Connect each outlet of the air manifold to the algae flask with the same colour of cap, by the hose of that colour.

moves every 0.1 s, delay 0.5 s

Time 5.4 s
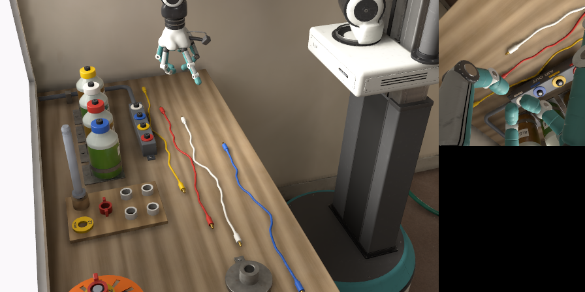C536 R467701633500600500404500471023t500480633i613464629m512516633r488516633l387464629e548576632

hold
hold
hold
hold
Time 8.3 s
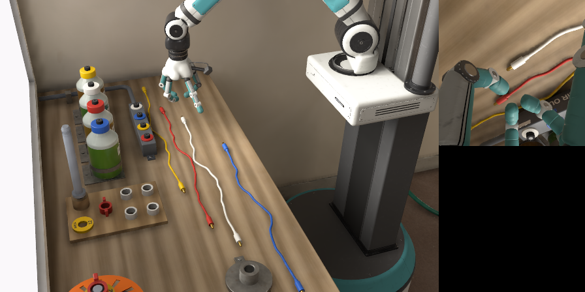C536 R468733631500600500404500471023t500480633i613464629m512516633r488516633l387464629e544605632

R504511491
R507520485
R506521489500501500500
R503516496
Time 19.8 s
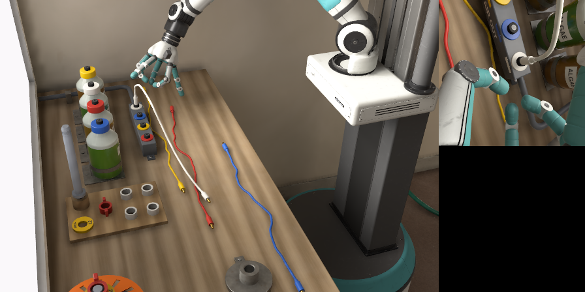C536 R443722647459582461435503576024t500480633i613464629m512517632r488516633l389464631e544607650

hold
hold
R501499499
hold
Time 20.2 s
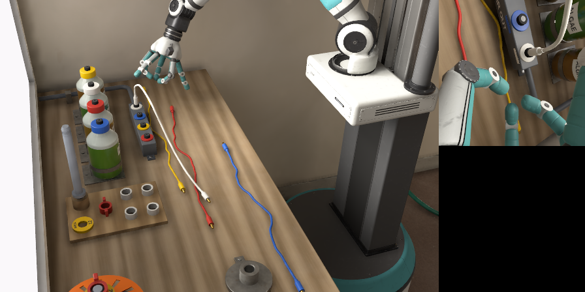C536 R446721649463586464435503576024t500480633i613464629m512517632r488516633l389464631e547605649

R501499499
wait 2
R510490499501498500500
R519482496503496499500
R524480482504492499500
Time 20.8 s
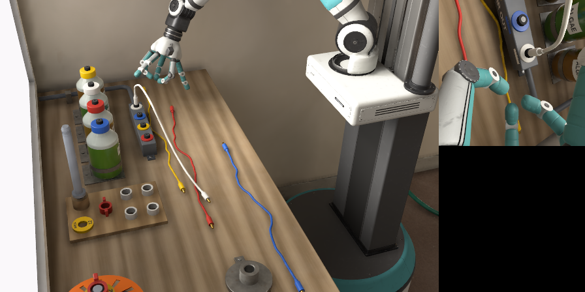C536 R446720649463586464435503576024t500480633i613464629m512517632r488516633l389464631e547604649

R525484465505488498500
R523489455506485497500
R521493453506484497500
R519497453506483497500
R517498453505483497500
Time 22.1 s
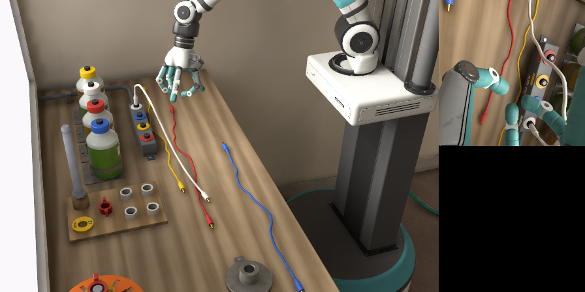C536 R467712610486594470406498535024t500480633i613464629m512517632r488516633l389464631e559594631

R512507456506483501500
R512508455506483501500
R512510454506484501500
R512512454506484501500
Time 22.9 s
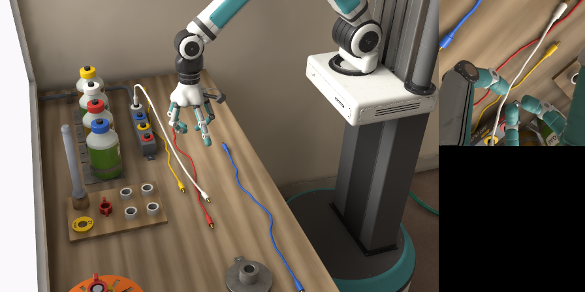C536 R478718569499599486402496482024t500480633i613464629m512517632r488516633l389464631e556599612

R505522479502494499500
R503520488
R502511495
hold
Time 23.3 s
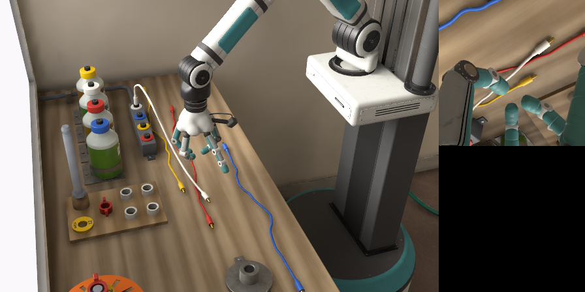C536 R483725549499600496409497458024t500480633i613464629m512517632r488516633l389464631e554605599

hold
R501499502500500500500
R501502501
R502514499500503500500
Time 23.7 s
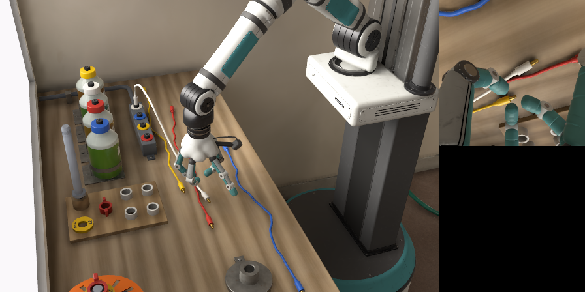C536 R485735538500600500414500449024t500480633i613464629m512517632r488516633l389464631e550614591

R503525497500506500500
R503524498500505500500
R503515501
R505506504
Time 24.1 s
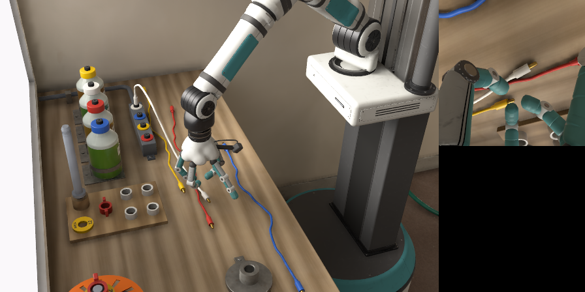C536 R486736538500600500414500449024t500480633i613464629m512517632r488516633l389464631e550614590

R507502505
R509500505
R510501505
R510502506
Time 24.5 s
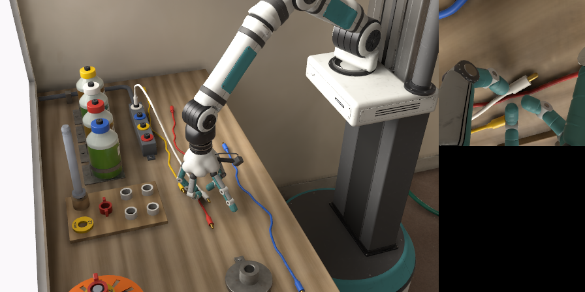C536 R486745536500600500411501454024t500480633i613464629m512517632r488516633l389464631e548618587

R510502506
R506503504
R501504501
hold
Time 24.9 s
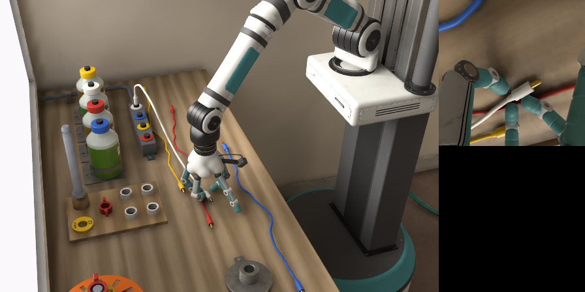C536 R489747538500600500411500455024t500480633i613464629m512517632r488516633l389464631e548618588

hold
Rr498501503
hold
R501501501500499500500m500501501r498501504
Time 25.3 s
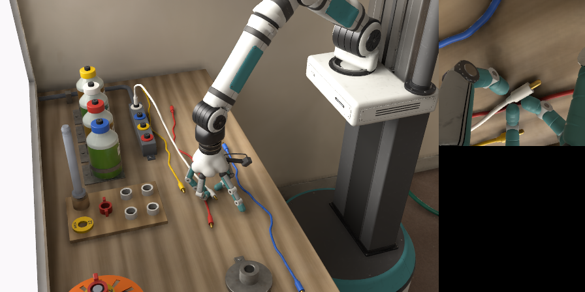C536 R492748539500600500411500454024t500480633i613464629m512517632r489516631l389464631e550616588

R500498502500496500500
R500494502500493499500
R501495502
R502497503r498502502
R506499505r500500499
R509499506
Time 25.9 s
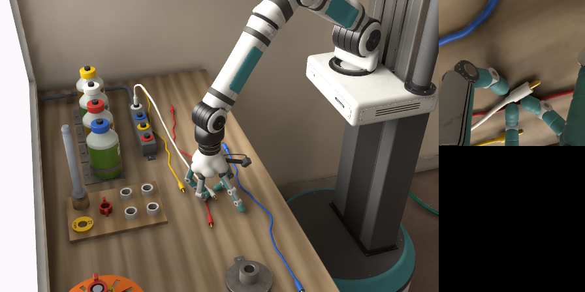C536 R491748539499600500411499454023t500480633i613464629m512516632r489515631l389464631e550616588

R510499507r501500498
R509500506r501500499
R507502505
R504503503
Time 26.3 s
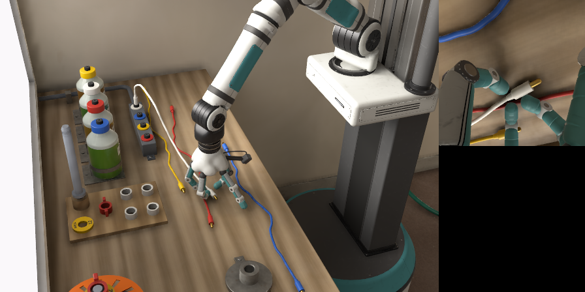C536 R492746540500600500414500449025t500480633i613464629m512516633r487517635l389464631e550615589

R501503501
R499503499
hold
R499500501
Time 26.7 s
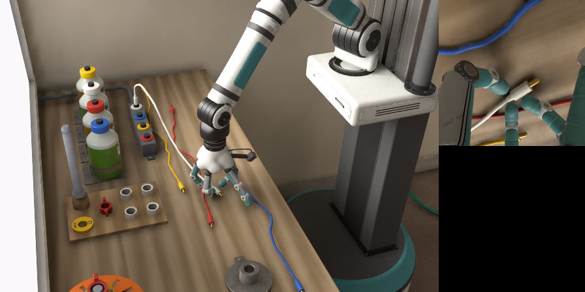C536 R496747542500600500414500449024t500480633i613464629m512516633r488516633l389464631e552613590

hold
hold
Rt500501500m500499500r501500501l498499498
Rt500504500m498496500r503497501
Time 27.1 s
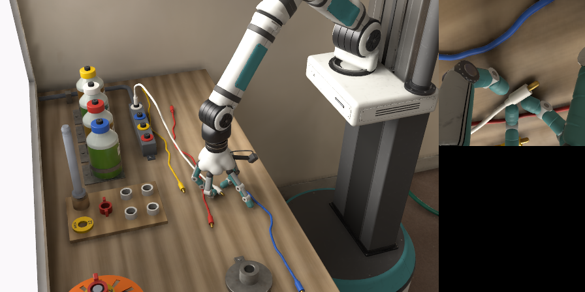C536 R496748542500600500414500449024t500480633i613464629m511516633r488516633l389464631e551614589

Rt500505500m497496500
Rt500505500m497496500r503496500
Rt500505500m497496500r504496500
Rt500503500m497496500r504496500
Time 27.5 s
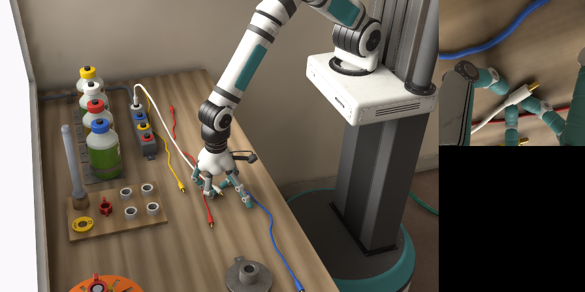C536 R496748542500600500414500449023t500480633i613464629m512516632r488515632l389464631e551614589

R502500501t500499500m500500499r504496500
Rt500503498m498498498r502498498
Rt500509494i496501504m495494494r504494494l502500501
Rt500514490i494502505m493490492r507491491l505501504
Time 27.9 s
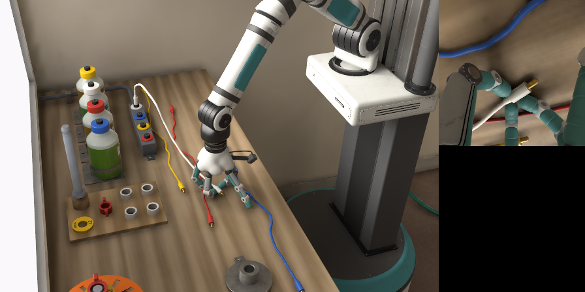C536 R495748542500600500414500449016t500485633i613464629m509513633r490513633l388464630e551614589

Rt500514489m492488490r508490490l507502506
Ri494502505l506502505
Ri494502505l505502504
Ri494502505l505502504
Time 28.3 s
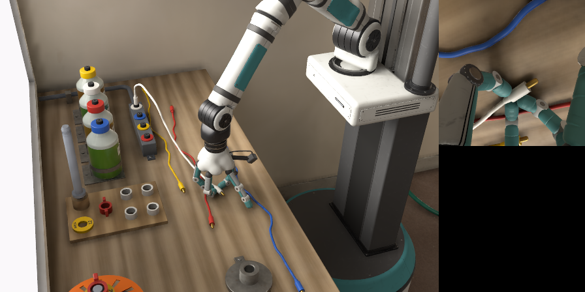C536 R495748542500600500414500449012t500486633i613464629m508512633r492510633l388464630e551614589

Ri494502505l505502504
hold
R500494501
R498482503i494502505l505502504
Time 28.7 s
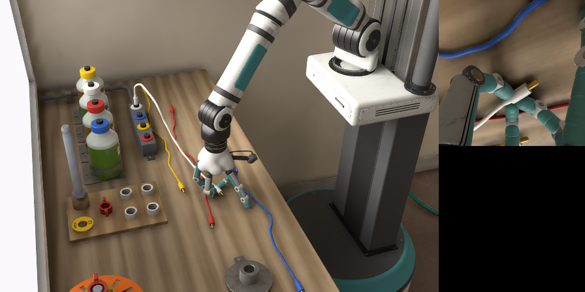C536 R496748542500600500414500449009t500488632i608465634m507512632r493510632l394465635e551614589

R495471505498500502500
R492465509497501504500
R487463513496500506500
R482463516496495509500
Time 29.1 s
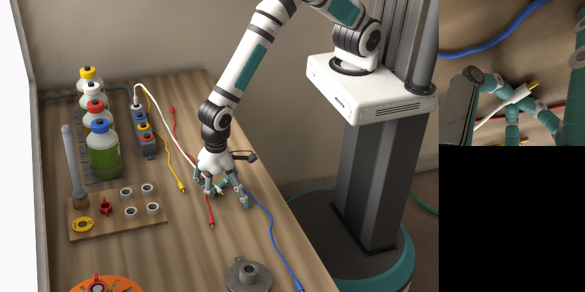C536 R496748542500600501414501449009t500488632i606466635m507512632r493510632l395466636e551614589

R478464519498492511500
R474464522500490512500
R471466524501490511500
R469469526502490511500
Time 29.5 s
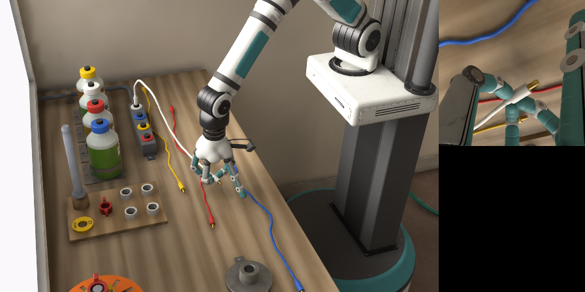C536 R493737544497600498414497449009t500488632i599468640m507512632r493510632l400468640e555608594

R467471526502491511500
R467472526503491511500
R466474527504491511500
R466476528505492510500
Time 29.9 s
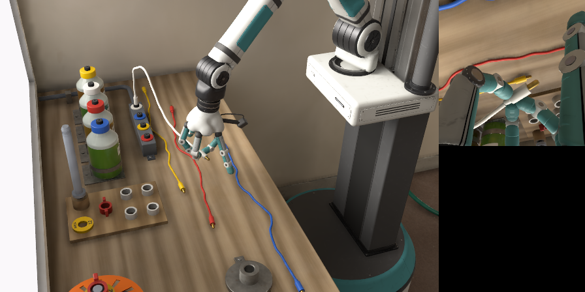C536 R483721552482598493422482441009t500488632i599469641m507512632r493510632l400468640e561599603

R465477529506492510500
R464478528506492510500
R464480529507492510500
R463482529508492510500
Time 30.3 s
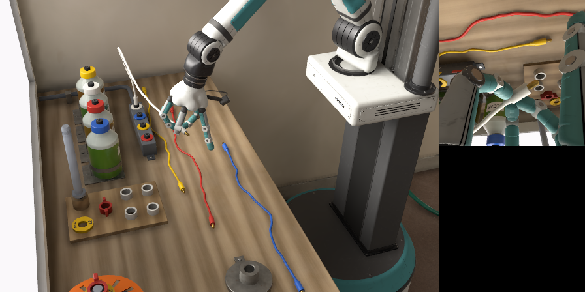C536 R466707564466594493437472428009t500488632i598469641m507512632r493510632l400468640e564595612

R462483529508492509500
R462485530508492509500
R462486530509493509500
R462487530510493509500
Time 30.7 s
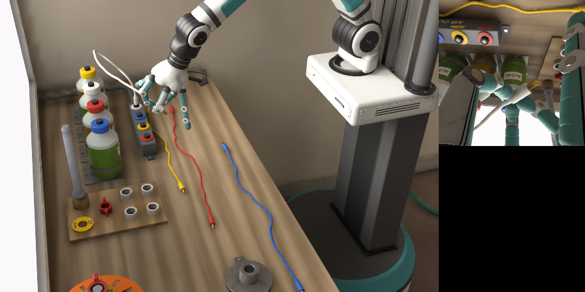C536 R452699575455589495449470419009t500488632i598469641m507512632r493510632l400468640e562594615

R461489530510492508500
R460492530511492508500
R460494530511493508500
R460497530511493507500
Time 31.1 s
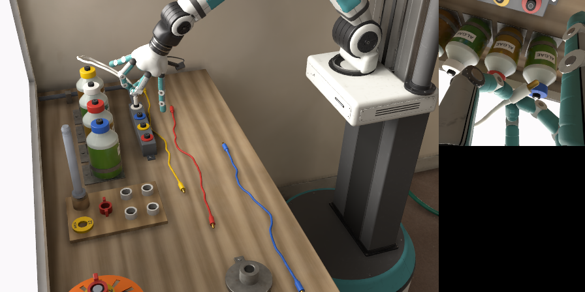C536 R434691588443582499464475410009t500488632i598469641m507512632r493510632l400468640e558596618

R460502528510495506500
R460509527508498505500
R467514522
R478518513501501502500
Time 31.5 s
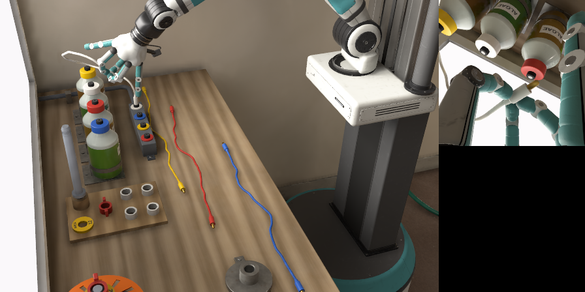C536 R416687601434575504478486403009t500488632i598469641m507512632r493510632l400468640e550601620

R489514507
R497506502500500501500
hold
hold
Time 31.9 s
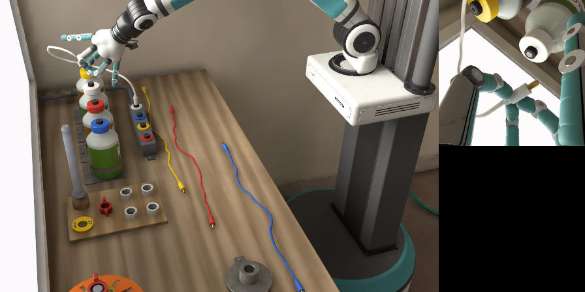C536 R398688613427568510486499401009t500488632i598469641m507512632r493510632l400468640e539611622

hold
hold
R501503499t500512491i501499499m494489492r506491492
R502506498
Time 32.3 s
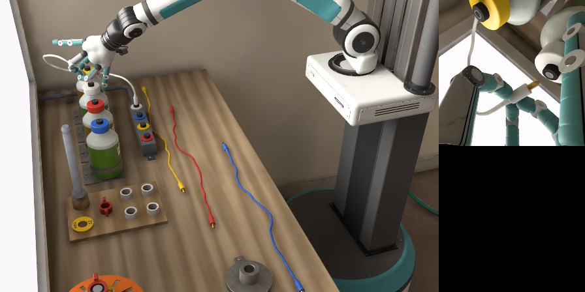C536 R391694617426567511486500401009t500488632i598469641m507512632r493510632l400468640e533617623

R503507499t500511491m494490492
R503505500r506492493
R503505500t500511492m495490493
R503505500
R504505500
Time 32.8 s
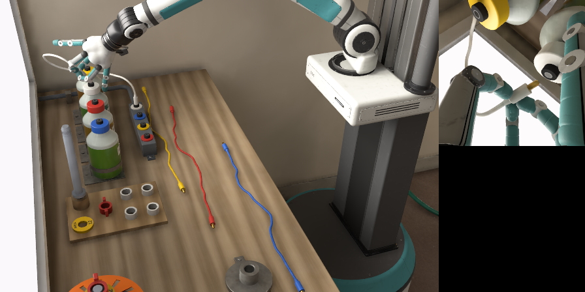C536 R391694617426567511486500401009t500488632i598469641m507512632r493510632l400468640e533618623

R504504500
R505502500
R506502500
R507501500
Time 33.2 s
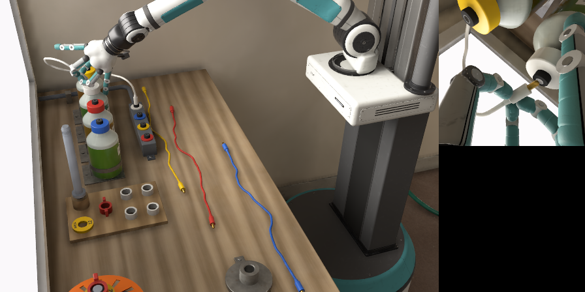C536 R393697616427567511486500401009t500488632i596467642m507512632r493510632l400468640e533618623

R508501500
R510501500
R510500500
R510501500
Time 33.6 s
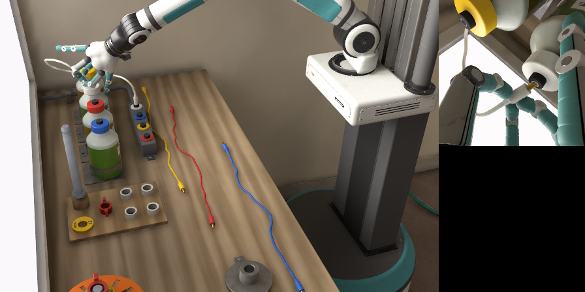C536 R393698616426567511486500401009t500488632i595467643m506512632r493510632l400468640e533617623

R509503500
R508503501
R507504501
hold
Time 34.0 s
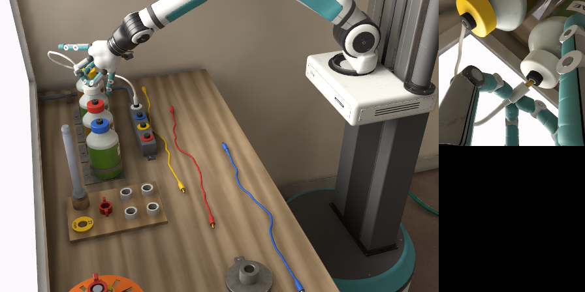C536 R395697616426566511486500401009t500488633i596469642m506512633r493510632l400468640e535615623

hold
hold
R500503502499500500500t500514489m495488490r507491493
R499505502498500501500t500518484m492485486r509487489
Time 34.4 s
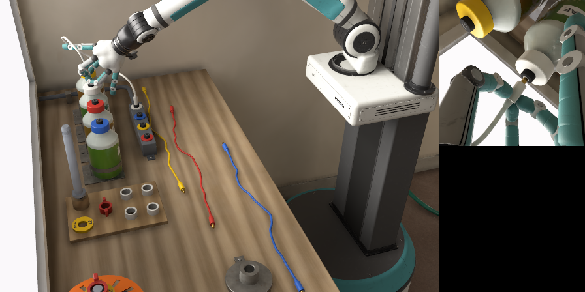C536 R399696615426566510486500401009t500488633i596469642m505512633r493510631l400468640e537613623

R499510502t500518483m492484485r509487488
R500515502
R501520501500500500500t500518484
R502523501
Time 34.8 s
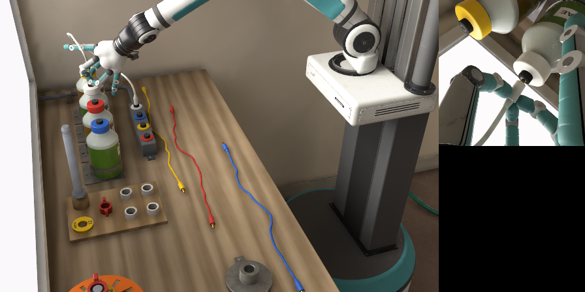C536 R399697615426566510486500401009t500487633i596468642m505512633r493509631l400468640e537612623

R502525501
R501523501
R501524501
hold
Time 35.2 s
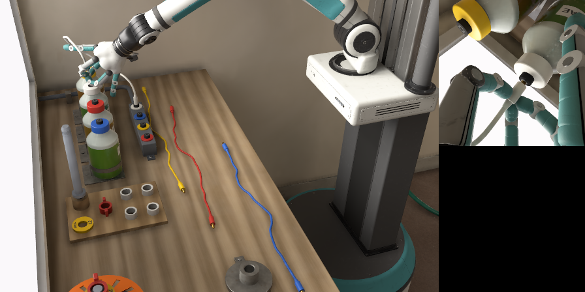C536 R398698615425565509486498401008t500488633i597468642m504512632r492509630l400468640e537613623

hold
R501510501t500517487m496486490r511489493
R501499500
R500497500t500515488m497487490r510490494
